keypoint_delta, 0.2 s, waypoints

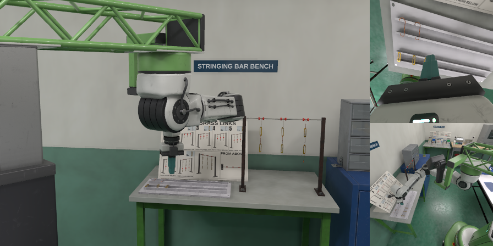R -57 437 1566, -1 100 4, 96 0 27, 0. Base. Camera 1337, 0 14 99, 100 0 0

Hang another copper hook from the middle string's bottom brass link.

R464512532495501489504501492 B500500500
